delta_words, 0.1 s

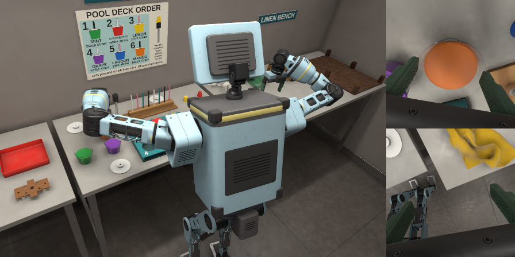R 511 822 1351, 0 100 0, 93 0 38, 110. L -396 1010 1167, -1 100 0, 2 0 100, 90. Base. Camera 1086, 5 64 76, 100 -9 0

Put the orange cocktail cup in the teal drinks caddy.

R right 0 L right 19 up 26 away 1 tipaway 0 close 10 B500500500
